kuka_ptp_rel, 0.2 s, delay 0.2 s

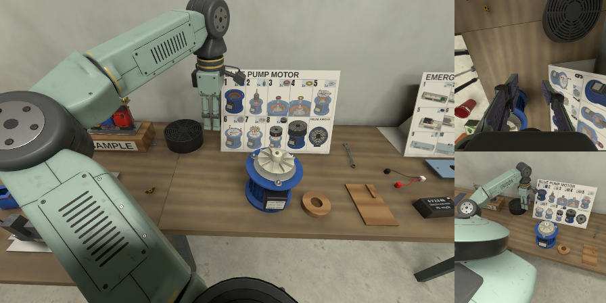R joints -71 115 76 91 63 102 60, 691 162 202, 0 0 -100, 100 6 0, 45. Torso joints 599. Base. Camera 237 18 514, 71 16 -68, 22 -98 0

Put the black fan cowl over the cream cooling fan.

PTP_REL {A1 0.96, A2 -0.26, A3 2.39, A4 -3.94, A5 0.66, A6 -0.63, A7 -17.66}
GRIP(50.1)
